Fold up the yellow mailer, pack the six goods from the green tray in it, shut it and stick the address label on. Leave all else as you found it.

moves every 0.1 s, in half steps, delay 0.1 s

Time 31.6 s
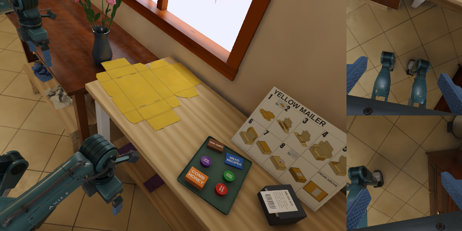C546 R478660313500600499573499432110e428614258 L394642437500600500573500432110e334620467

hold
R500496500 L500496500
R500484500e500484500 L500484500e500484500
R500468500e500466500 L500468500e500468500
R500454500e500456500 L500454500e500456500
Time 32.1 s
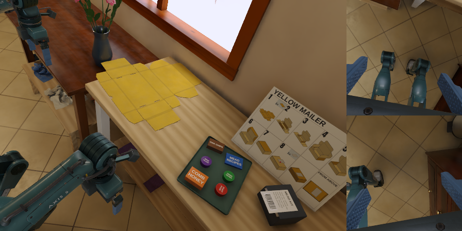C546 R478657313500600499573499432110e428613258 L395639437500600500573500432110e334618467

R500446500e500456502 L500446500e502450498
R500452500e500460500 L500452500e502456498
R500460500e500462500 L500460500e500460500
R500464500e500462500 L500464500e500462500
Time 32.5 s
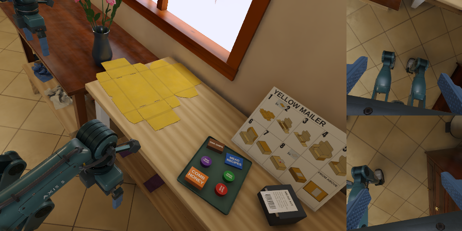C546 R478647313500600499573499432110e428604258 L394629437500600500573500432110e334609467

R500462500e500462500 L500462500e500462500
R500462500e500462500 L500462500e500462500
R500462500e500462500 L500462500e500462500
R500464500e500462500 L500464500e500464500
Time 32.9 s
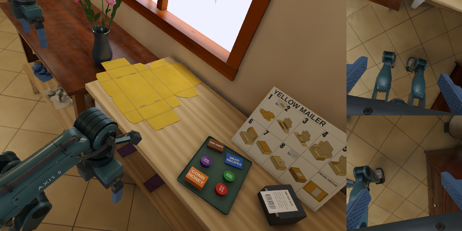C546 R478639313500600499573499432110e428596258 L395621437500600500573500432110e334601467

R500468500e500462498 L500470500e498466502
R500480500e500468498 L500480500e498474502
hold
hold
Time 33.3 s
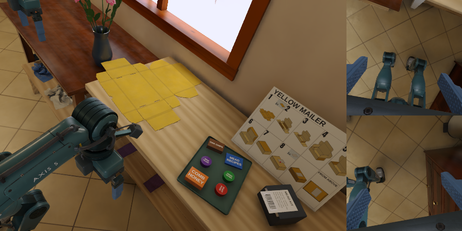C546 R478633313500600499573499432110e428588258 L394615437500600500573500432110e334593467

hold
hold
hold
L500500500 B501499500
B505495500
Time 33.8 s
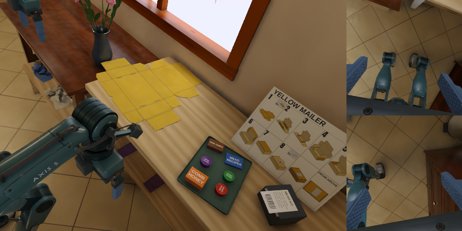C546 R478634313500600499573499432110e428588258 L395616437500600500573500432110e334593467

B510490500
B516484500
B521479501
B526474501
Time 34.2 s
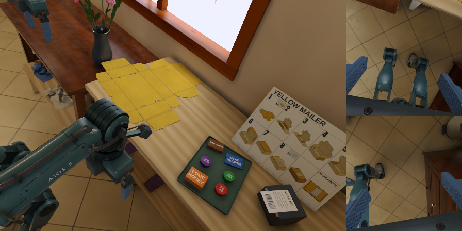C546 R484633314501600499573499432110e433588258 L401616437500600500573500432110e339593467

B530470501
B533467500
B535465501
B537463501
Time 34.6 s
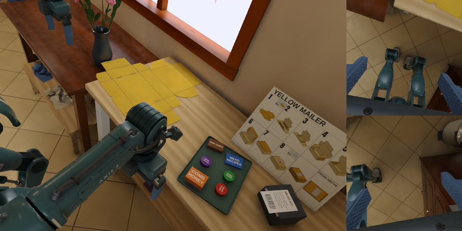C546 R503633315501600499573499432110e451588259 L419616438500600500574500432110e356593468

B538462501
B537463501
B536464501
B534466501
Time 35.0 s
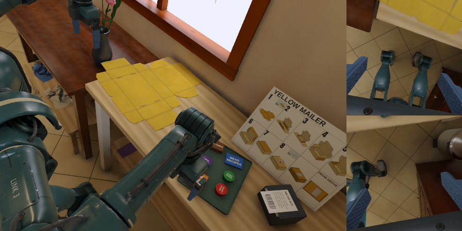C546 R525634316500600499574499432110e473588260 L441616439500600500574500433110e378593469

B532468500
B529471500
B525475500
B520479501
